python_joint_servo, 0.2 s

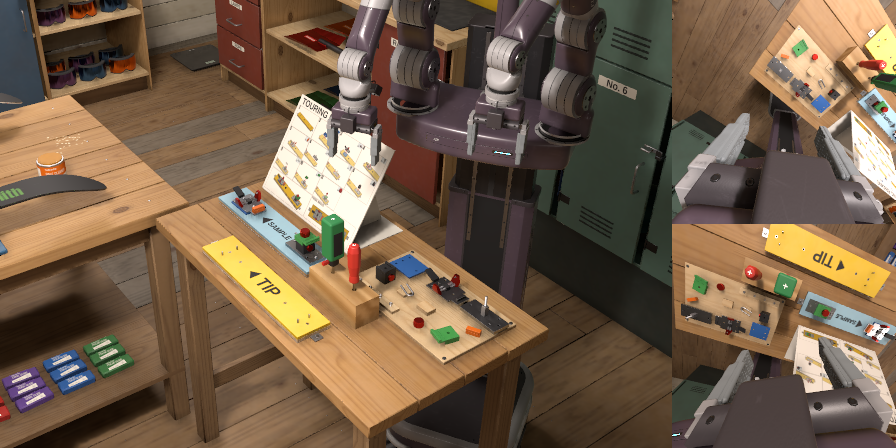R joints 9 4 14 125 0 37 -9, 344 -235 351, -1 0 -100, 0 -100 0, 94. L joints -19 -3 12 117 0 54 19, 342 92 427, 0 0 -100, 0 -100 0, 94. Torso joints 899. Base. Camera 2026 445 1346, -77 -33 -55, -40 92 0
right.servo_j([0.163, 0.069, 0.240, 2.190, 0.000, 0.643, -0.164])
right.gripper.move(0.094)
left.servo_j([-0.338, -0.044, 0.206, 2.035, 0.000, 0.945, 0.338])
left.gripper.move(0.094)
torso.move(0.899)
base.move(0.000, 0.000, 0.000)

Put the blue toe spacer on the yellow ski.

right.servo_j([0.165, 0.062, 0.241, 2.197, 0.001, 0.640, -0.166])
left.servo_j([-0.341, -0.052, 0.206, 2.041, -0.001, 0.945, 0.341])
base.move(0.021, 0.003, 0.005)
